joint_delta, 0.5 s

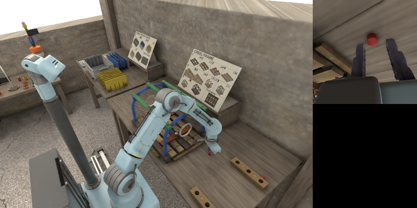R joints -14 49 -25 98 18 47 -24, 600 -18 34, 0 1 -100, -25 -97 -1, 32. Torso joints 497. Base. Camera -6 -510 950, 39 70 -60, 84 -53 -8

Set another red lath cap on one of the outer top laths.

R511519513502517473497500
